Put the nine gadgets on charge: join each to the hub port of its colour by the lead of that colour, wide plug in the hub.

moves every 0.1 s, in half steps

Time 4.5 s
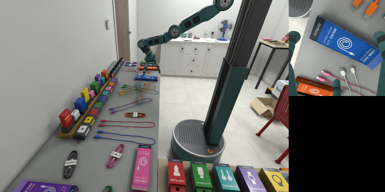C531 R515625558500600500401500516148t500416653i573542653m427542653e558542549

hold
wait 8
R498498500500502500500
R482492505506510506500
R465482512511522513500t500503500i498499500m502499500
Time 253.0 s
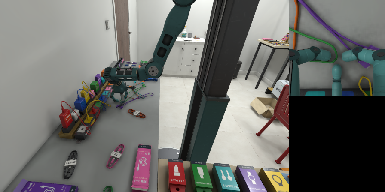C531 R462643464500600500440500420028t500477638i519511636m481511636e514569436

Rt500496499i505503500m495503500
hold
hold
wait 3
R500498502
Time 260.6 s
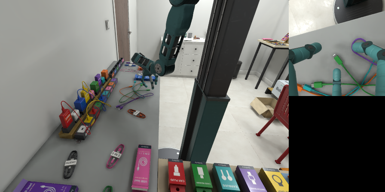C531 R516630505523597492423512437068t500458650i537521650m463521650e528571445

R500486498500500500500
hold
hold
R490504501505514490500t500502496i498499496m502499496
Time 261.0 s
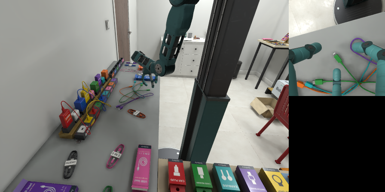C531 R516628504523597492423512437068t500458650i537521650m463521650e528571445

R480510499513528479500t500506492i493496490m507496490
R468518500528538470500t500512487i490494487m510494487
R462524500538544468500t500512490i490494490m510494490
R466526502543538476500i491495495m509495495
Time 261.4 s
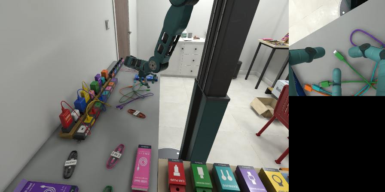C531 R511632504539592500415536461046t500469638i527516638m473516638e518568452

R476522503537526484500i492495498m508495498
R488516503522514493500i495497499m505497499
Rt500502500i495497500m504497500
Rt500505500i496498500m504498500
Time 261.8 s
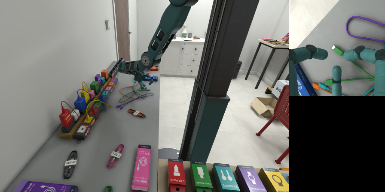C531 R507635505547588511415548480032t500473637i520511636m480511636e510564456

R502500500500500502500t500506500i496498500m504498500
Rt500505500
Rt500504500
Rt500500499
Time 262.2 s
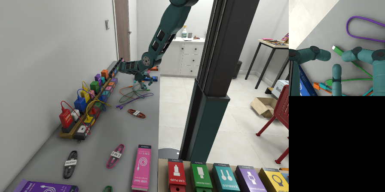C531 R508635505546588511414547480022t500479637i516509636m484509636e511564455

Rt500502498i496498498m504498498
Rt500500499i499500500m500500501
Rt500503499i496498498m503498498
Rt500501501i502501501m498501501
Rt500502501
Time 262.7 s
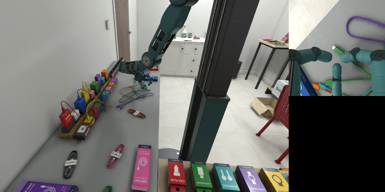C531 R508635505546588511414547480018t500481636i514508635m486508635e511564455

Rm498501501
hold
hold
R498512498500496498500
R498524496500492498500
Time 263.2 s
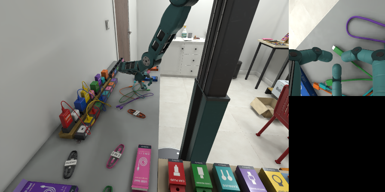C531 R508635505546588511415548479020t500482636i516509636m484509636e510564456

R498526498
R498522498
R498518500
R500514500
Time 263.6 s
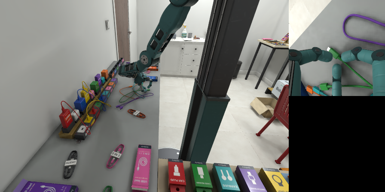C531 R507640505546588512415548477020t500482636i516509636m484509636e508562457

R502510500
R500508500
R500506500
R500506500t500503500i498499500m502499500
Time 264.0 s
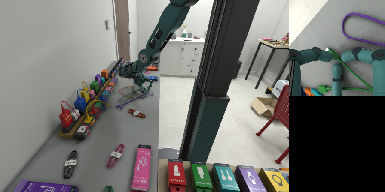C531 R507642505546588513415548477019t500482636i516509636m485509636e506561458

R500508500t500505500i496498500m504498500
Rt500505500
Rt500504500i496498501m503498501
Rt500504500i497498501m503498501
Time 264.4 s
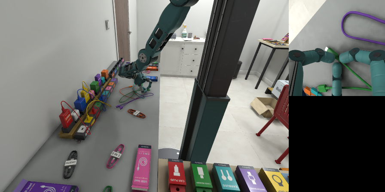C531 R507642505546588513415548477010t500487636i512507636m488507636e506561459

Rt500504500i497498501m503498501
Rt500504500i496498500m504498500
Rt500504500i496498500m504498500
Rt500504501i500500499m500500499
Rt500504500m500500499
